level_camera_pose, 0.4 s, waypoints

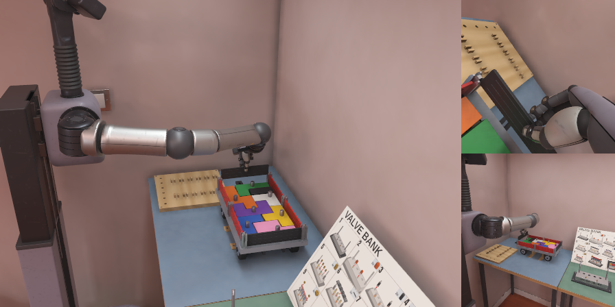R 56 726 1432, 0 100 4, -32 -4 95, 0, tips 12 32 104, 20 46 105, 4 44 105, -8 36 47. Base. Camera 873, 0 42 91, 100 -1 0
R514681608500600504468496595000t500500500i500500500m500500500r500500500 B500500500

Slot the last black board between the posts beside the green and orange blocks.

R514688608500600504468496595000t499510497i499496498m500494497r500499501
